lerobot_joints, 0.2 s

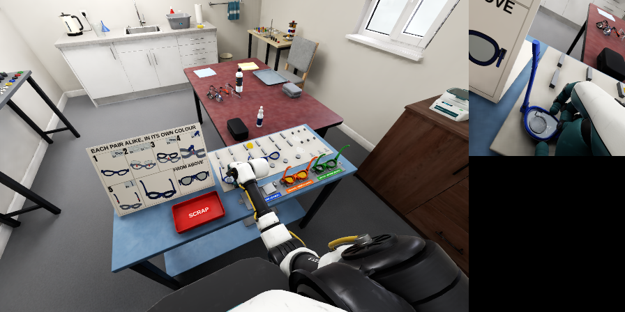R joints 12 5 88 17 -61 3, 523 -214 13, 2 25 -97, 100 -2 2, 26, tips 16 19 106, 16 75 108, 6 43 73, -10 41 63, -22 40 57. Torso joints 462. Base. Head -23 47. Camera 64 -34 714, 63 -26 -73, -39 -92 0
{"j1.pos": 12.0, "j2.pos": 4.8, "j3.pos": 87.9, "j4.pos": 17.3, "j5.pos": -61.4, "j6.pos": 3.4, "grip.pos": 27, "thumb_x.pos": 16.1, "thumb_y.pos": 18.7, "thumb_z.pos": 106.5, "index_x.pos": 16.2, "index_y.pos": 75.1, "index_z.pos": 107.6, "middle_x.pos": 6.3, "middle_y.pos": 43.3, "middle_z.pos": 73.2, "ring_x.pos": -9.6, "ring_y.pos": 40.9, "ring_z.pos": 62.7, "little_x.pos": -21.9, "little_y.pos": 40.2, "little_z.pos": 56.5, "t1.pos": 462.4, "forward.pos": 0.0, "left.pos": 0.0, "turn_left.pos": 0.0, "pan.pos": -22.9, "tilt.pos": 47.1}

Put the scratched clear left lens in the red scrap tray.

{"j1.pos": 12.0, "j2.pos": 4.7, "j3.pos": 87.5, "j4.pos": 17.3, "j5.pos": -60.9, "j6.pos": 3.3, "grip.pos": 27, "thumb_x.pos": 15.7, "thumb_y.pos": 18.7, "thumb_z.pos": 106.6, "index_x.pos": 16.0, "index_y.pos": 75.3, "index_z.pos": 107.6, "middle_x.pos": 6.3, "middle_y.pos": 43.3, "middle_z.pos": 73.4, "ring_x.pos": -9.6, "ring_y.pos": 40.9, "ring_z.pos": 64.2, "little_x.pos": -21.9, "little_y.pos": 40.2, "little_z.pos": 58.5, "t1.pos": 462.4, "forward.pos": 0.0, "left.pos": 0.2, "turn_left.pos": 0.0, "pan.pos": -22.9, "tilt.pos": 47.1}
